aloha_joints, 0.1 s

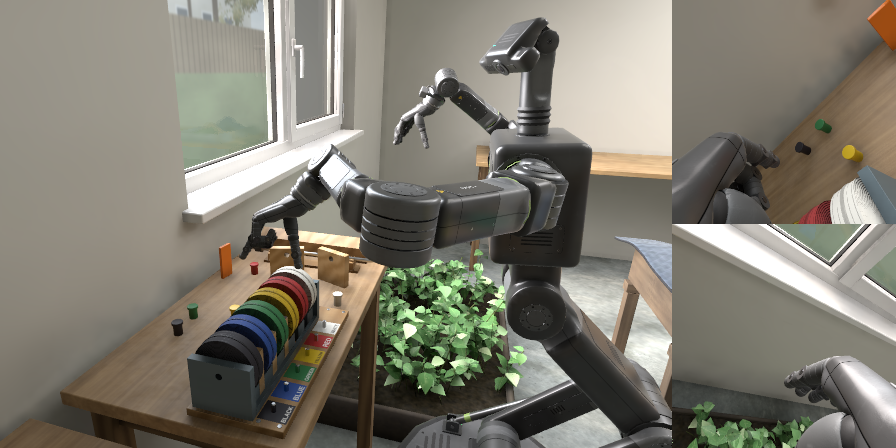R joints 116 97 -72 122 -99 100 -136, 330 -470 305, 0 0 -100, 91 -42 0, 96, tips 15 -12 123, 21 106 124, 4 106 125, -13 107 122, -28 104 102. L joints 100 58 -92 118 52 -85 61, 505 281 173, 5 26 -97, -99 -7 -7, 71, tips 15 12 123, 15 -105 124, 7 -43 74, -10 -41 65, -21 -39 59. Torso joints 251. Base. Camera 147 1033 534, 27 -91 -33, -96 -29 1
[1.754, 1.013, -1.602, 2.062, 0.902, -1.486, 1.066, 0.74, 0.015, 0.012, 0.123, 0.015, -0.105, 0.124, 0.007, -0.043, 0.074, -0.010, -0.041, 0.065, -0.021, -0.039, 0.059, 2.028, 1.699, -1.263, 2.136, -1.731, 1.742, -2.373, 1.00, 0.015, -0.012, 0.123, 0.021, 0.106, 0.124, 0.004, 0.106, 0.125, -0.013, 0.107, 0.122, -0.028, 0.104, 0.102, 0.251, 0.000, 0.000, 0.000]

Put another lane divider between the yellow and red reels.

[1.741, 0.806, -1.590, 1.978, 0.896, -1.601, 1.198, 0.74, 0.015, 0.012, 0.123, 0.015, -0.105, 0.124, 0.007, -0.043, 0.074, -0.010, -0.041, 0.065, -0.021, -0.039, 0.059, 2.027, 1.700, -1.266, 2.136, -1.732, 1.739, -2.373, 1.00, 0.015, -0.012, 0.123, 0.021, 0.106, 0.124, 0.004, 0.106, 0.125, -0.013, 0.107, 0.122, -0.028, 0.104, 0.102, 0.252, 0.000, 0.000, 0.000]
